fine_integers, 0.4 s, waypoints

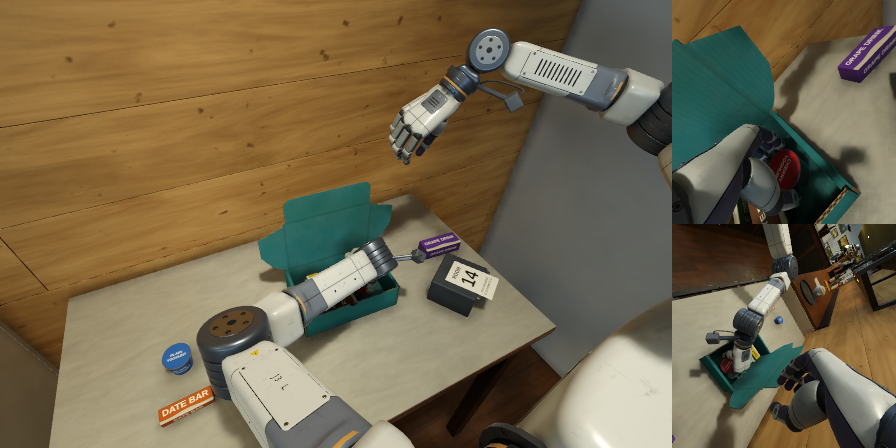R 603 -126 379, 31 -1 -95, -15 99 -6, 25, tips 15 27 124, 21 67 125, 4 67 125, -13 68 122, -27 69 110. L 581 -24 42, 0 0 -100, -95 30 0, 49, tips 15 -15 124, 21 -79 125, 4 -79 125, -13 -73 121, -27 -75 109. Base. Camera 100 296 743, 68 -32 -66, -43 -90 0
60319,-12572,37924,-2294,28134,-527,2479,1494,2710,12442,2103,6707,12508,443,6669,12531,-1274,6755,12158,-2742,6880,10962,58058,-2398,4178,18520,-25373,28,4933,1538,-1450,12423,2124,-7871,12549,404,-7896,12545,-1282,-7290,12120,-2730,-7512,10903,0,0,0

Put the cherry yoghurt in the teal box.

60314,-12548,37963,-2296,28133,-528,2479,1543,2689,12369,2100,6703,12509,440,6675,12528,-1275,6690,12155,-2746,6897,10963,58050,-2299,3878,18549,-25426,-69,5863,1528,-839,12439,2134,-8438,12560,402,-8437,12559,-1282,-7898,12120,-2730,-8119,10903,2,-29,0
